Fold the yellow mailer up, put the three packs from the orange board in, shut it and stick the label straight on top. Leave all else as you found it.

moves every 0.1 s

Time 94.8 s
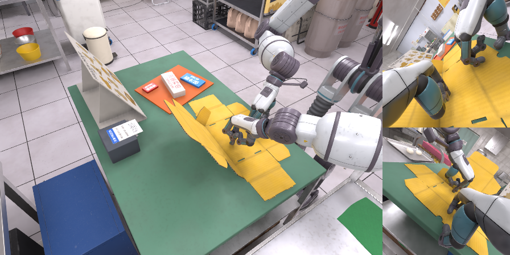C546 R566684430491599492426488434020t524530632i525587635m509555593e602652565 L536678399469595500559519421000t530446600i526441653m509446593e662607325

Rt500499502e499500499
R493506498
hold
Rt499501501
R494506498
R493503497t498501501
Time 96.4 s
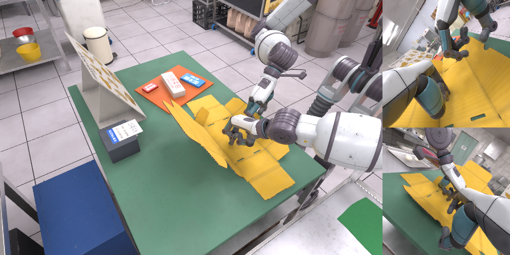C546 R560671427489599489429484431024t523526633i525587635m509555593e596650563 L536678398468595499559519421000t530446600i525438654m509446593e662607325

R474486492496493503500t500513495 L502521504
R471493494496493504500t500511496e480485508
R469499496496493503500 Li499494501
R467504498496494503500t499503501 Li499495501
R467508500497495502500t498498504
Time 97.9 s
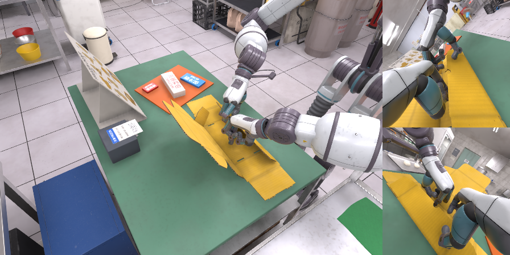C546 R536673425485597480441475423023t523528634i525588635m509555593e583639568 L535678399468595500559519421000t530445600i526440653m509446593e662607325

R517490504t497489505i498508505 Li500499500
R523486515502500498500t497485511i498507508 Li500502499
R523486528504501496500t500487510 Li501505498
R519487536503502493500t500494505i499504505e501476534 Li501507498
R514489539499503490500t500503500e502469541 Li501503499
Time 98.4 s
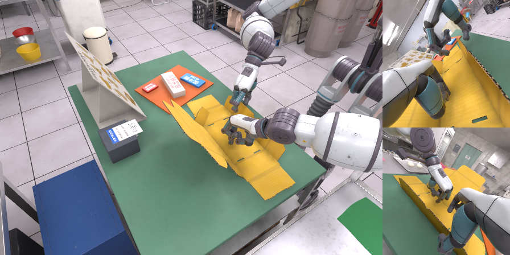C546 R547665437491598482438480424044t522511645i523598644m509555593e585634578 L535678399468595500559520421000t530445600i526441653m509446593e662607325

R505491539494504487500t500506498 Li501505498
R498495538491505485500t501505498 Li501508497
R494496537490506484500 Li501507497
R494496537489506484500 Li502509496
R494496537489505484500 Li502511495
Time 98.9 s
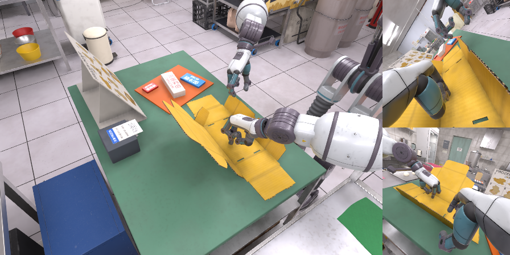C546 R548661457513593465426485434039t522517643i522599645m509555593e590612602 L535678399468595500558520421000t530445600i526442653m509446593e661607325

R494498535489505484500 Li502510496
R497505530489506484500
R502514524490506484500 Li502511495
R507525516492506483500 Li502512494
R510533509494506482500
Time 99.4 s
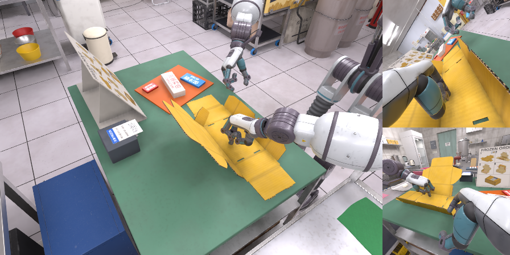C546 R551667469532578446417497445039t522517643i522599645m509555593e592591615 L535678400468595500559520421000t530445600i526443652m509446593e661607325

R510537501495506483500 Li502513494
R507535495496505487500
R502528487498503492500 Li501512494
R497519482
R496510485500500500500 Li500504498
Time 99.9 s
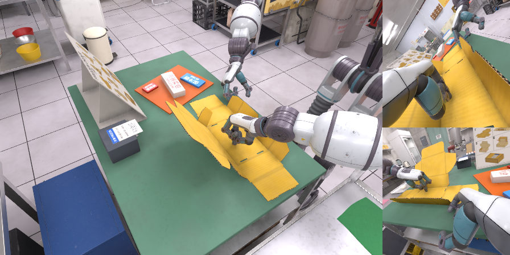C546 R553680464541569440414507449039t522517643i522599645m509555593e593602611 L536678401470595500559518421000t530447600i528454647m509446593e661608325

Li500502499
hold
Li500501500
Li499501500
Ri500499500 Li499500500
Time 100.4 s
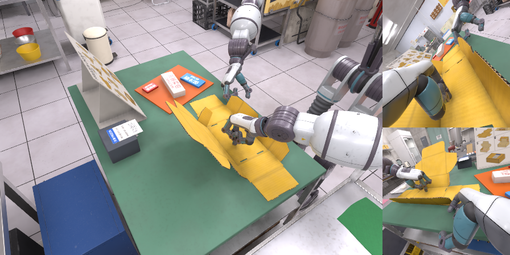C546 R553680464541569440414507449039t522517643i522599645m509555593e593604610 L536678401470595500559518421000t530447600i528454648m509446593e661607325

hold
R499502499
Li499499501
Li499497501
R499502498i500501500
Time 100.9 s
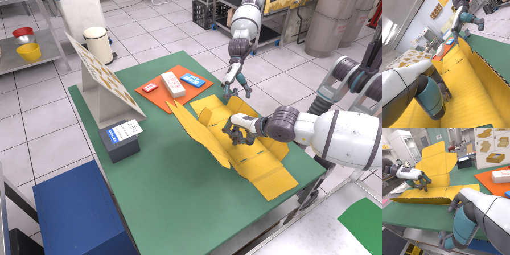C546 R553680464541569440414507449038t522517643i522598645m509555593e593604610 L536678400470595500559518421000t530447600i528452648m509446593e661607325

hold
R495500496 Li498497502
R489496493501499500500
R483492488502499500500
R478490483502499501500 Li498496502
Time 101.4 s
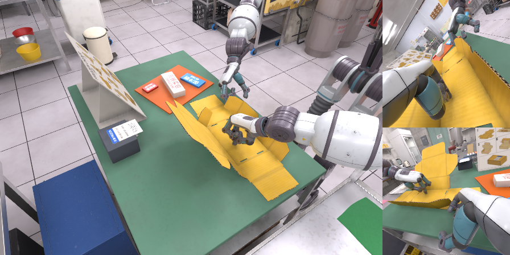C546 R549678461541570441414507449039t522517643i522598645m509555593e591605608 L536678400470595499559518421000t530446600i528452648m509446593e661607325

R479490478503499501500 Li498496502
R482490474503499502500 Li498495502
R489492471502500502500
R496494469502500502500 Li497494502
R503496469503500501500
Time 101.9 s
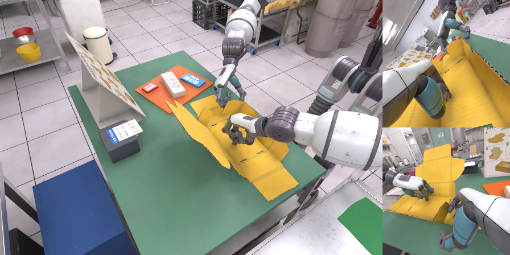C546 R543673447539573445415507448039t522517643i522598645m509555593e588617598 L536678400470595500559518421000t530446600i528452648m509446593e661607325

R509499471503500501500
R514501475502500502500 Li497494503
R515503481502500502500
R506502490
R489497500500500499500 Li498495503
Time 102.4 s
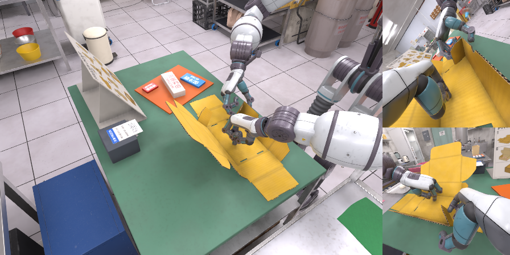C546 R549673438538576447415507448039t523517643i522599645m509555593e589628589 L536678400470595500559518421000t530446600i528451648m509446593e661607325

R475490507500499499500
R469482509500498501500 Li498496502
R471477506501494504500t500501500
R476478503503488507500
R480480500504484509500
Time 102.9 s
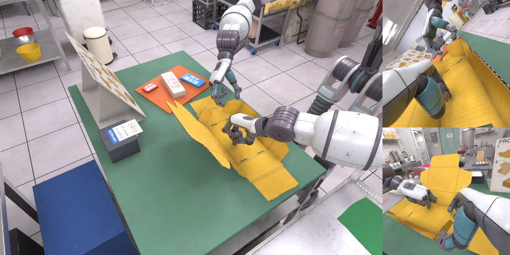C546 R536662442538580454421502439038t523518643i522599645m509555593e579617591 L536678400470595500559518421000t530446600i528452648m509446593e661607325

R482482499504484510500
R483482499504484510500 Li498495503
R486482499504484511500
R489484498504485512500
R494487497502486513500 Li497494502
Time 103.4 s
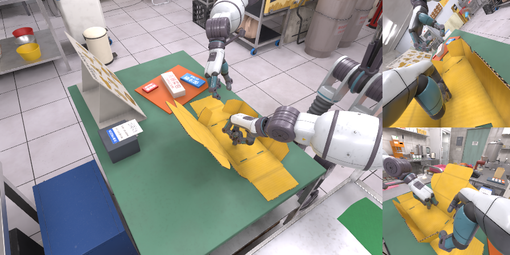C546 R529652443531590470442493419038t523518643i522599645m509555593e569609587 L536678400470595500559518421000t530446600i528452649m509446593e661607325

R498488496501486514500 Li497494502
R500490496501487514500 Li497494503
R500490496501487514500 L500520497
R501490496501487515500 L500520498i497493503
R500489496500487515500 L498520499
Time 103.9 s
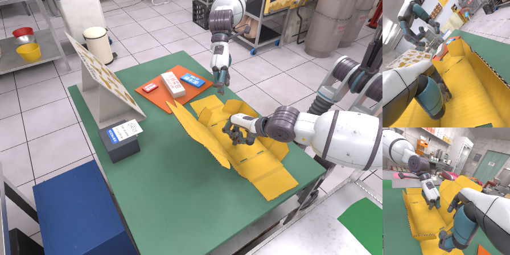C546 R529646442512597477467482407038t523518643i522599645m509555593e566606586 L536678400470596499559518421000t530446600i528452648m509446593e661607325

R501490496500487514500 L497520500i497492503
R500492496501488512500 L498520500
R500494497501491510500 L498519500
R500497498500494506500 L499519500
R499499499500497503500 Li496488506
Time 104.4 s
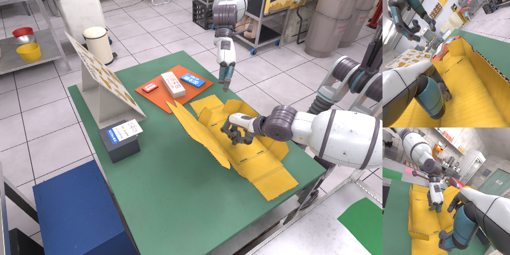C546 R530642441497598479487479403038t523518643i522599645m509555593e564604586 L535679401471596499559517421000t530446600i529456646m509446593e659608326

R497501499
Li496487506
hold
Li495486507
hold
R497502499
hold
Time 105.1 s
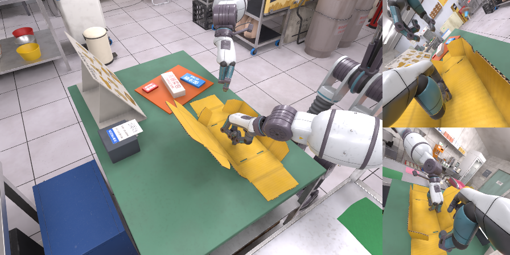C546 R530642441497598479487479403038t523518643i522599645m509555593e564603586 L535678401471596499559517421000t530446600i529455646m509446593e659608326

Li495486507
Li495485507
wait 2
Rt518508503i500511501m500500506 Li495484507
Rt550530498i503537500m498511536
Rt565556482i508560489m496563561
Rt551575462i510558480m498617537
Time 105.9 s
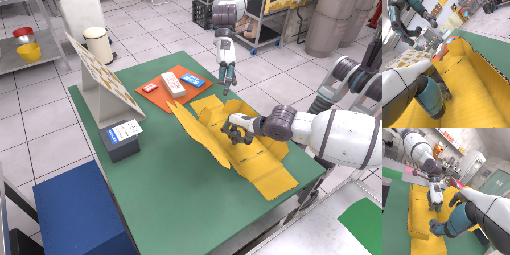C546 R530642441497598479487479403038t571544642i525636645m506568633e564603586 L535679401471596499559517421000t530446600i529455645m509446593e659608326

Rt511578452i510535481m500616498
Rt483559463i508514489
Rt480533478i505509491
Rt489507497i499494507m500501499
Rt495483512i490456529m499455522
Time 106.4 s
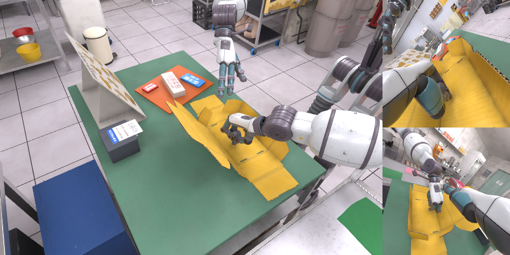C546 R530642441497598479487479403031t577626591i536673624m506683632e564603586 L535679401471596499559517421000t530446600i529455645m509446593e659608326

Rt486464518i488414535m500395508
Rt471449512i493402519m502385465
Rt461447497i499435503m503422443
Ri501472496
Rt483480493
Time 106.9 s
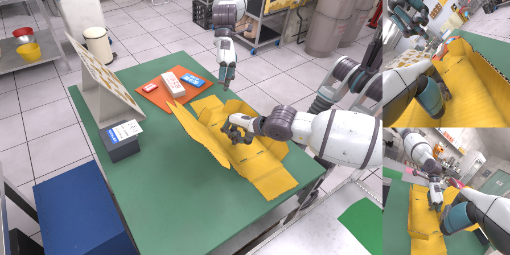C546 R530642441497598479487479403000t541562607i525566656m508555601e564603586 L535679401471596499559517421000t530446600i529455645m509446593e659608326

Rt492496495i500497499m500499493
Rt496497497i501494499m500500495 L499518501
Ri501496499 L497517504
Ri500498500 L495513507
Ri500497499 L497498506
